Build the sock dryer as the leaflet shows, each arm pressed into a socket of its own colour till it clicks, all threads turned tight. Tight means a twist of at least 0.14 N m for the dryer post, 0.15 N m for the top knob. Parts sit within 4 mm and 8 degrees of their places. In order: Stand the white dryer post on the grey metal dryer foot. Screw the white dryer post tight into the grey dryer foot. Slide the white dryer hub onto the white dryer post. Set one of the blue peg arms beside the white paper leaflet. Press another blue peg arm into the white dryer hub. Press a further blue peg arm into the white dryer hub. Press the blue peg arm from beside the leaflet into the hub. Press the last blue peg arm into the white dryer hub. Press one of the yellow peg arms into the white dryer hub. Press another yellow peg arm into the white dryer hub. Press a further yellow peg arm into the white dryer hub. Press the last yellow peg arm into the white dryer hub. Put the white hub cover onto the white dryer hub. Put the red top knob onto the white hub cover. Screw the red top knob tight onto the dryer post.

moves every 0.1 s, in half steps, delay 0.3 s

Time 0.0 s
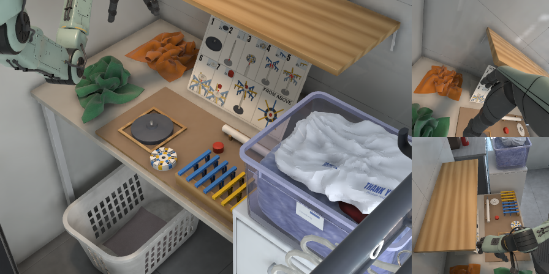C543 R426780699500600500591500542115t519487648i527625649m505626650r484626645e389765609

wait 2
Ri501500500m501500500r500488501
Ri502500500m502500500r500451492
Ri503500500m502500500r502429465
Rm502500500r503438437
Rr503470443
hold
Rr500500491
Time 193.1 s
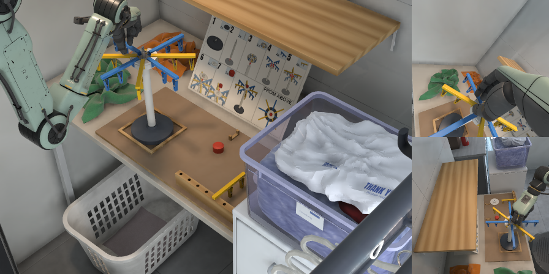C543 R429769638501599510513490599019t519537649i530575650m508575650r486548579e386768551

R582536409498576498500
R582546411498576498500
R582552411498576498500
R582556413498576498500
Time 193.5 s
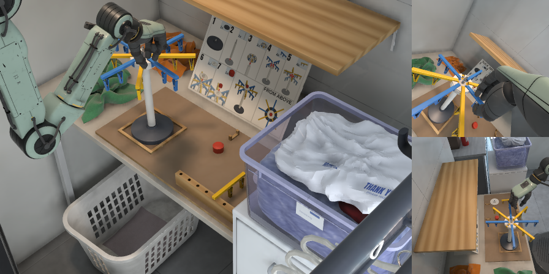C543 R448770618504599509554490584019t519537649i530575650m508575650r487548580e380769543

R578562415496576498500
R576568419496576498500
R573574423498578496500
R571580427498578496500
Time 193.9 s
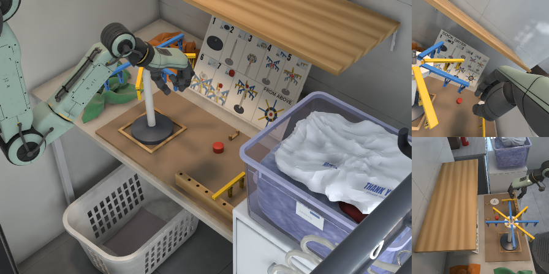C543 R466781599508600505591491541019t519537649i530575650m508575650r487548580e373769538

R569586429496576498500
R561590436496570498500
R554592446496566498500
R545598453498554498500
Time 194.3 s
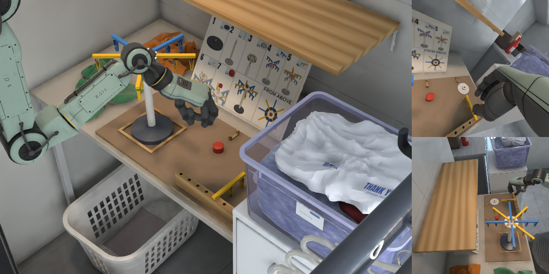C543 R482797582509600500598491484019t519537649i530575650m508575650r487548580e376769540

R537602460498540498500
R524594474498524498500
R513578487498512498500
R504558494
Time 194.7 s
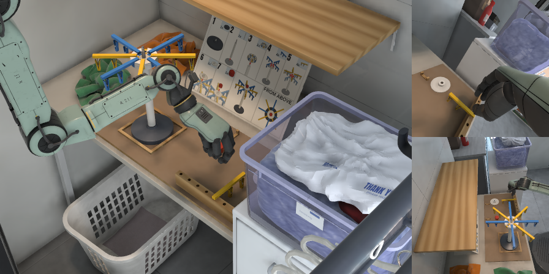C543 R494817569508600494579491440019t519537649i530575650m508575650r487548580e387768546

R500538498
R498520500
hold
hold
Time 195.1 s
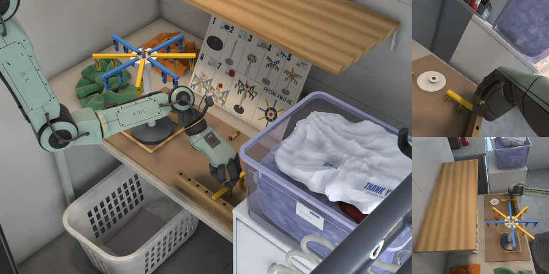C543 R498834565508599493572489431019t519537649i530575650m508575650r487548580e393768549

hold
R498502498
R498506498t500502500i500497500m500498500
R498518498t500505500i500494500m500495500
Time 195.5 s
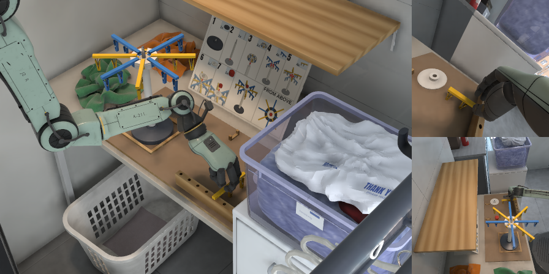C543 R498837565508599493572489431019t519537649i530575650m508575650r487548580e393768549

R498528500i500493500m500495500
R500526500t500505500i500493499m500495500
R500518500t500504500i500493499m500494500
R500510500t500499500i500498500m500497500
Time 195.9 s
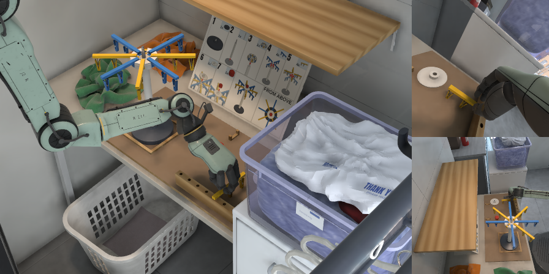C543 R497840564508599493572489431013t519540649i531571651m508572650r487548580e393768549

Rt501512496i499494497m500495497r500501499
Rt503524491i497489495m499491494r500500496
Rt504533486i497484493m499487492
R500500500t504531487r500500496
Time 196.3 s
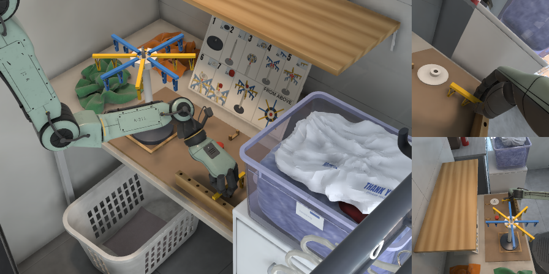C543 R498842564508599492572489431009t519540649i531568651m508568651r487548580e394768549

R500488500r500500497
R500470500r500500497
R500446502r500501497
R498424504r500501497
